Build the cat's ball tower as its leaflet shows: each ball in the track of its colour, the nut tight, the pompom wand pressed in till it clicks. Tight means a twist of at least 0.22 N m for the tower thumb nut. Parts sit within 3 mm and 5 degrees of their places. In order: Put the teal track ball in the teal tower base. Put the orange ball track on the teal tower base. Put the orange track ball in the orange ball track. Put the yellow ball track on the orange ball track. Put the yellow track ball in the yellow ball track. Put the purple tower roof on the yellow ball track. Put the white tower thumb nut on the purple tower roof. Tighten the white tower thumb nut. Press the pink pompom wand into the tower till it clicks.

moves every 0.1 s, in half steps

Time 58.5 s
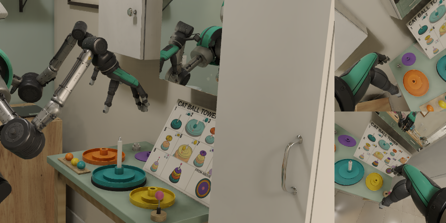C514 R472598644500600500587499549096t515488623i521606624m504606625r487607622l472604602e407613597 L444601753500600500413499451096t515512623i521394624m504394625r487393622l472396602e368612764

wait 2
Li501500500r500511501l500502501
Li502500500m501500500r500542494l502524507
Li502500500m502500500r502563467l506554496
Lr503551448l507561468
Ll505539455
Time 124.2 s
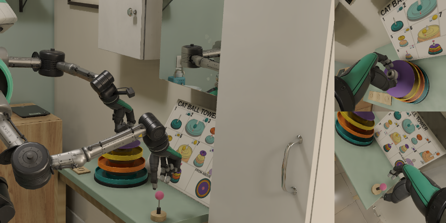C514 R503647619500600500542500591053t515513624i524581625m506581625r490540566l479539560e422619562 L467636700501600499460500408038t515480624i524427625m507427625r490460566l478461559e394583741

L496502498500372504500e556452389
L498496500502390502500e538444403
L498494500502436502500
L498496500500478500500
hold
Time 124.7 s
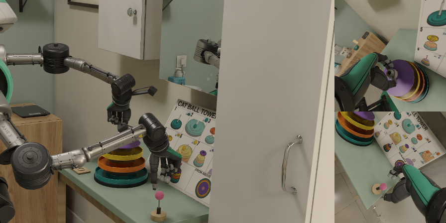C514 R503647619500600500542500591053t515513624i524581625m506581625r490540566l479539560e422619562 L466636700501600500521500402038t515480624i524427625m507427625r490460566l478460559e402575723

L498500500
hold
L498500498500500502500t500496500i499503500m500504500
L498500498i499504500
L498500498500500502500m500504500
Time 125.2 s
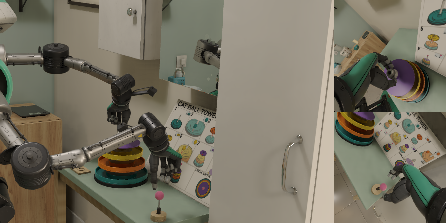C514 R503647619500600500542500591053t515513624i524581625m506581625r490540566l479539560e422619562 L466636700500600500521500402032t515477624i523430625m507430625r490460566l478460559e402575723

L498500498500502502500t500497500i500503500m500504500
L498500500500506500500t499497500i500503500m500504500
L498498500500514500500t499502500i500503500m500501500
L500498500500534500500i500503500m500499500
L500500500500574500500t500497500i500499500m500501500e479476554
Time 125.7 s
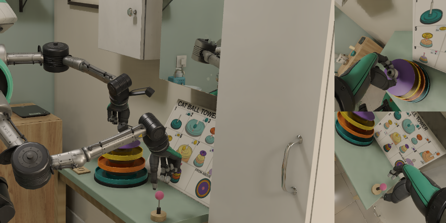C514 R503647619500600500542500591053t515513624i524581625m506581625r490540566l479539560e422619562 L466636700500600500504500400031t515478624i524432625m507432625r490460566l478460559e401574725

L500500500500608500500t500492499i500502500m500504499r500500498l501500499
L498500500500624500500t501489498i500503499m499506498r500500497l501500497e450466593
L500498500500626500500t500491498i500504499
L498500498500626502500t500491498i499505499m500506498r500500497e434482589
L498500498500624502500t499491498r500500497l500500498
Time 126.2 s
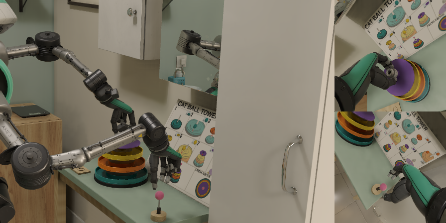C514 R503647619500600500542500591053t515513624i524581625m506581625r490540566l479539560e422619562 L466636700499600501413500450027t516474624i524432625m506433625r490460562l479460556e389568747

L498500498498620500500l500500498e434502572
L498500498498614500500r500500497l500500498e443502555
L498498500498602500500l500499498e461500535
L498500500498590500500r500499497l500499498
L498500500498582500500
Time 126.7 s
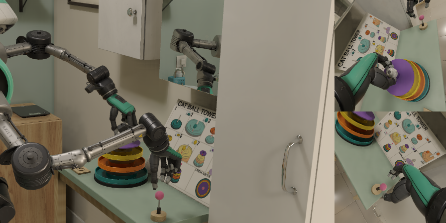C514 R503647619500600500542500591053t515513624i524581625m506581625r490540566l479539560e423619562 L466636700501600501407500538027t515474624i523432625m506432625r490459558l478459553e377568759

L498500500498582502500l500499498
L500498498498582502500r500499499e512558496
L500498498498584502500e520580486
L500498500500596502500e535594465
L498500500500608502500r499499499
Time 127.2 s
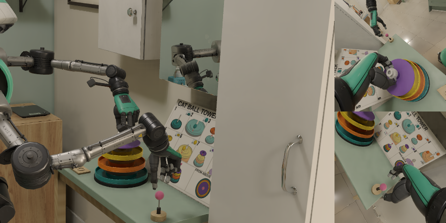C514 R503647619500600500542500591053t515513624i524581625m506581625r490540566l479539560e422619562 L466636700500600501460500592027t515475624i523433625m506433625r490458557l478459551e380584757

L498500498498582500500
L498498498498538500500
hold
hold
R498518500t500502500i499498500m500498500 L498498502502496500500t500491498i500502499m500504499
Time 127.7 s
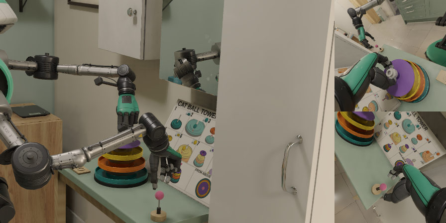C514 R503647619500600500542500591053t515513624i524581625m506581625r490540566l479539560e423619562 L466636700500600499486501599027t515475624i523434625m506433625r490458556l478459551e387588750

R500538500t500507500i499493500m500493500 L500498502504492500500t500497500i500501500m500502500
R498546500t500512500i500488500m500488500 L500498502504488500500t500501500i500499500m500500499
R498536500t500511500i500488500m500488500 L500498502502478500500m500499500
R498522500t500510500i500488500m500488500 L500500502502446500500t501502500i500498500m500498500
R500510500t500510500i500489500m500489500 L500500502502412500500t501502500i500498500m500498500
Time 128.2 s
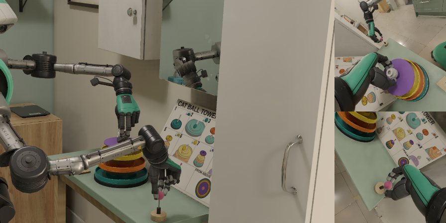C514 R503656619500600500542500591023t515527624i524565626m506565626r490540566l479539560e421622562 L466636700499600502459498591031t515477624i524431625m506431625r490458556l478459551e383588753

Rt500509500i500495500m500494500 L498498500500398498500t501503500i500497500m500497500e451470547
Rt500501499m500498499 L498498500498400498500t500502500
Rt501511496i499495498m500495497r500500499l500500499 L500498498500404498500
Rt502520493i498490496m499490495r500500497l500500497 L500500498500406498500e496484504
Rt503526491i498488496m499488495l501500497 L500498498500404498500i500499500m500498500r500502503l500501503
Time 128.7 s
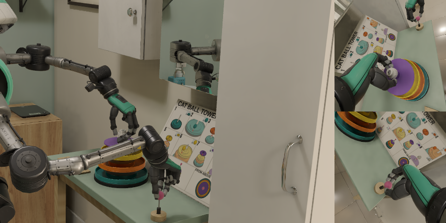C514 R503656619500600500542500591019t515529624i524562625m506562625r490540564l479539558e421622562 L466636700499600501404499529036t515480624i524428625m506429625r490458556l478459551e376581760

R500498500m499488495r500500497 L500500500500396498500r500502506
Ri498488496m500487495r500500497l501501498 L502498500500386498500i500499500r500502506l501503504
Rl500500498 L502498498500376500500i500499500r500500503l501501504e565498439
Rr500500497l500500498 L502498498502372500500r500500502l501501504
Rr500501497l500500498 L500498500502372500500r500500502e574504410
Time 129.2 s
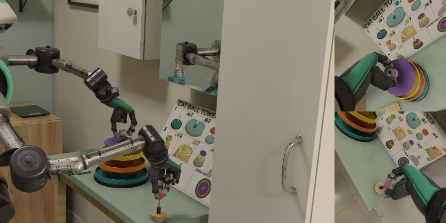C514 R503656619500600500542500591018t515529624i523562625m506562626r490540560l479539554e421622563 L466636700500600499426499433038t515480624i524427625m506427625r490460563l479461558e388581750

L498500500502372502500e568506402
Rt502524491r500501497l500501498 L498500500502372502500r500500502l500500502e562480397
L496500498502372502500r500500502e554454391
L496496500502394502500e538452407
Rm499487494r500501499l500501499 L498494500502442502500
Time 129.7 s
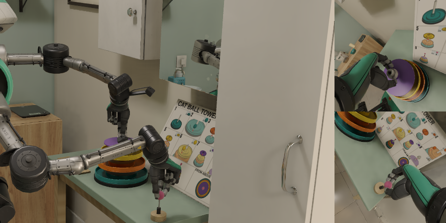C514 R503656619500600500542500591018t515529624i524562625m506562626r490541557l478541552e421622563 L466636700500600499518499402038t515480624i524427625m506427625r490460566l478461560e401576726

hold
L498500500
L498498500500500500500
hold
hold
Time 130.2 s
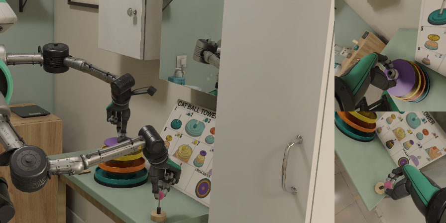C514 R503656619500600500542500591018t515529624i523562625m506562625r490542556l478541551e421622563 L466636700500600500521500402038t515480624i524427625m506427625r490460566l478461560e402575723

L502500498t500495500i500505500m500505500
hold
L502500500500502500500i500505500m500505500
L500500500500504500500t500501500
L500500500500510500500t500496499m500502499l500500499
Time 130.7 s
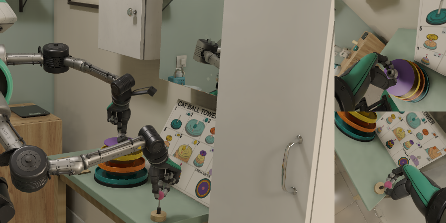C514 R503656619500600500542500591018t515529624i523562625m506562625r490542556l478541551e421622563 L466636700500600499519500402030t515477624i524432625m506432626r490460566l478461560e402575723

L500500500500524500500t501491498i500503499m500503498r500500497l501500497
L500500500500562500500t501490498i499504499m500504498e483476544
L500500502500600500500t500490498i499505499m500504499r500500497l501499497
L500498502500620500500m500505499r500500497l501499497
L500498500500626500500e444472593
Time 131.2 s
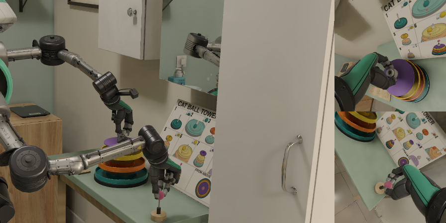C514 R503656619500600500542500591018t515529624i523562625m506562625r490542556l478541551e421621563 L466636700500600500449500414027t515475624i523433625m506433625r490460562l479460555e396570736

Rt501524492r500501499 L500500500500626500500m500504499r500500497l500500498
L500500500500626500500r500499497l500500498e432490586
L500500500500624502500
L498500500498622502500r500499497l500499498e441498557
L500500500498608500500
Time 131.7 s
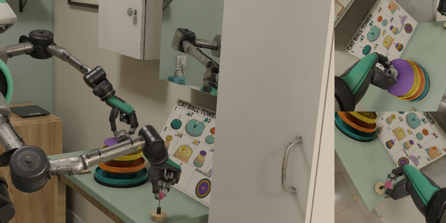C514 R503656619500600500542500591018t514529624i523562625m506562625r490543556l478541551e421622562 L466636700499600501400499505027t515475624i523433625m506433625r490459558l479460552e381567755

L500500500498592498500
L500500502498584500500r500499499l500499499
L500500502498582502500
L502500500498582502500
L502500500498582500500t499492498r500498499e518574490
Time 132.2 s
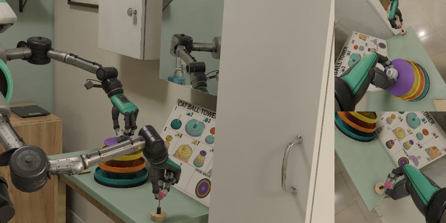C514 R503656619500600500542500591018t514529624i523562625m506562625r490543556l478541551e421622563 L466636700500600501429499571027t516475624i523433625m506433625r490458556l478458551e378574759

L502500500500592500500e533598469
L500500502500606502500
L500500500498588502500
L500500500498548502500
hold
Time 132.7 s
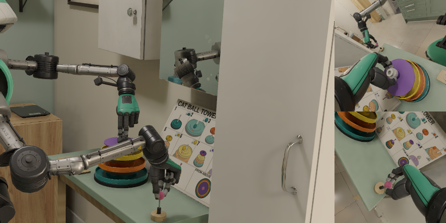C514 R503656619500600500542500591018t514529624i523562625m506562625r490543556l478541551e421622563 L466636700501600500486500599027t516475624i523433625m506433625r490457556l478458551e386588750

Lt497491498m500503499
hold
L500500500500498502500t499496499i500502499m500502499
L500500500500494502500t501500500i500499500m500501500
L500500500500490502500t501501500m500499500
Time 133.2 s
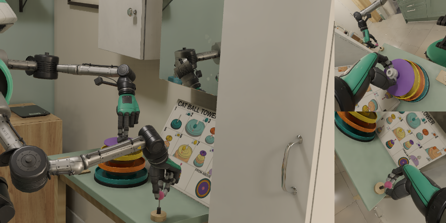C514 R503656619500600500542500591018t514529624i523562625m506562625r490543556l478541551e421622563 L466636700500600500483500599029t516476624i524432625m506433625r490457556l478458551e387588750

L500500500500486500500t501502500i500498500m500498500
L500500500502462500500t500502500i500498500m500497500
L500500500502426500500t500503500i500497500m500497500
L498498500500402500500t500502500i500496500m500497500r500501501l500501501
L498498500498398498500i500497500m500497500r500501502l500500503
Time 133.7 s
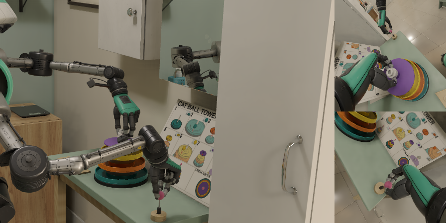C514 R503656619500600500542500591018t514529624i523562625m506562625r490543556l478541551e421622563 L466636700499600501434499575036t516479624i524428625m506428625r490457556l478459552e379586757

L498498498498402498500t499500500r500502506l500501503
L500498498500404498500r500501504l501502506
L500498498500404498500t499500500r500502507
L500498498500400498500l500500503
L500500500500390500500l500500502
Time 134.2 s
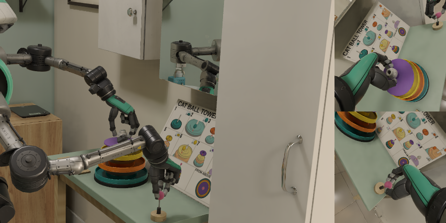C514 R503656619500600500542500591018t514529624i523562625m506562625r490543556l478541551e421622563 L466636700499600499400499500037t515479624i524427625m506427625r490460565l478460558e377581759

L502498502500380500500r500500502e559496447
L502498500500374500500
L502498500502372500500
L500500500502372500500e572510404
L498500498502372502500e566488399
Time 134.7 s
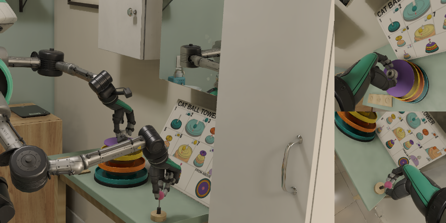C514 R503656619500600500542500591018t514529624i523562625m506562625r490543556l478541551e421622563 L466636700502600498454499411038t515479624i524427625m506427625r490460566l478461559e393583743

L496500498502372504500e558460393
L496498500502380504500e546448395
L498494500502420502500
hold
hold
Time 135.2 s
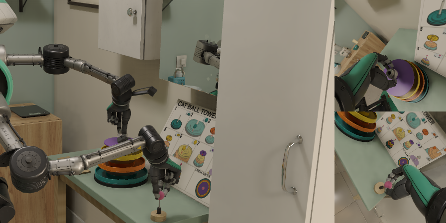C514 R503656619500600500542500591018t514529624i523562625m506562625r490543556l478541551e421622562 L466636700501600500521500402038t515479624i524427625m506427625r490460566l478461559e402576723

hold
L498500500500500500500
hold
Lt500496500i500505500m501504500
L500498498
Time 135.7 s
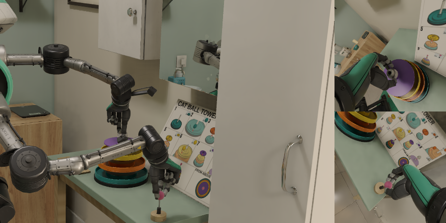C514 R503656619500600500542500591018t514529624i523562625m506562625r490543556l478541551e421622562 L466636700501600500521500402034t515478624i524429625m506429625r490460566l478461559e402576723

Lt500496500i500505500m500504500
L498500498500502502500t500502500i500505500m500505500e500492498
L498500500500508502500
L498500500500514500500t500496500i500501500m500501500r500500499
L500500500500540500500t501491499i499502499m500501499r500500497l501500498
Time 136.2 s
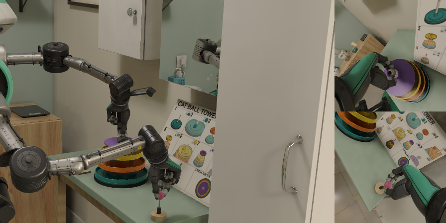C514 R503656619500600500542500591018t514529624i523562625m506562625r490543556l478541551e421622562 L466636700500600500513500401029t515477624i524433626m506433625r490460566l478461559e402574724

L502500498500582500500i499502499
L502498500500614500500t500493499i499505499m500504499r500500497l501499497e460466583
L500498500500626500500r500500497
L500500500500626500500t500493499i500506499m500505499l500500498e440474591
L500500498500626502500t500491498r500500497l500500498
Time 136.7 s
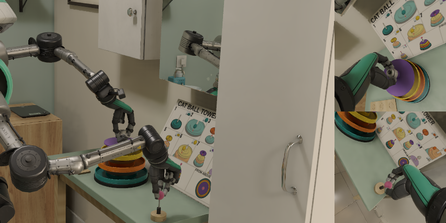C514 R503656619500600500542500591018t514529624i523562625m506562625r490543556l478541551e421622563 L466636700500600500424500436027t515475624i524434625m506433625r491460561l479460555e392568743

L498500498500626502500t500490498l500500498e432498582
L498500498498626502500r499500497l500499498e434502569
L498500498498616500500m500505498l500499498e447498549
L498500498498600500500r500499498l500499498
L498500498498588500500
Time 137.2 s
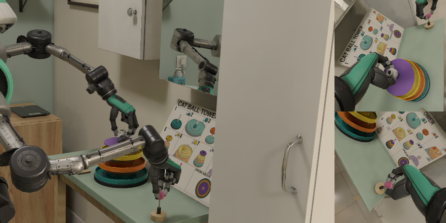C514 R503656619500600500542500591018t514529624i523562625m506562625r490543556l478541551e421622562 L466636700500600501404499529027t514475624i524434625m506432625r490460558l478459552e378568758

L500500498498582502500
L500500500498582502500t502491498r499499499l500499499
L500500498498582500500e514568494
L500500498500588500500e524590479
L498500500500602500500r500498499e543588455
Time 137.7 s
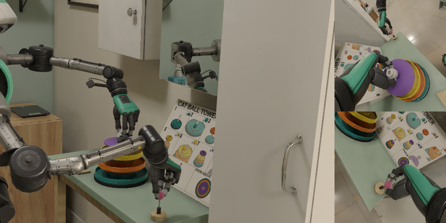C514 R503656619500600500542500591018t514529624i523562625m506562625r490543556l478541551e421622562 L466636700500600501449499586027t515475624i524434625m506433625r490459556l478458551e379582758

L498500500500602502500
L498500498498566500500
hold
hold
hold
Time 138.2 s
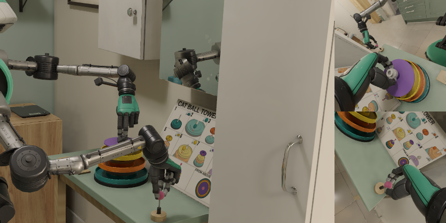C514 R503656619500600500542500591018t514529624i523562625m506562625r490543556l478541551e421621563 L466636700500600499486501599027t515476624i524435625m506434625r490457556l478458551e387589750

L500500500504496502500t500493498i499502499m500502499
L502500502504494502500t500498500i500501500m500501500
L500498502504488500500t500501500i500499500m500499500
L500498502502478500500t500502500i500499500m500499500
L500500502502448500500t500502500i500498500m500498500
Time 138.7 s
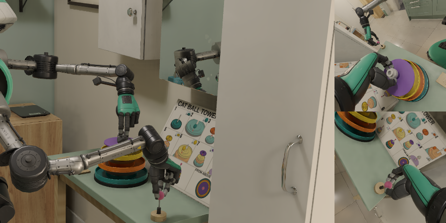C514 R503656619500600500542500591018t514529624i523562625m506562625r490543556l478541551e421622563 L466636700499600501474499596031t515478624i524433625m506432625r490457556l478458551e386588751

L500502502500418498500t501502500i500497500m500498500
L498500502500404498500t501503500i500496500m500496500e451472549
L498498500500404498500
L500498498500406498500t500501500i500497500r500502504l501502503
L500498498498406498500m500499500r500501504l500501503e492496506
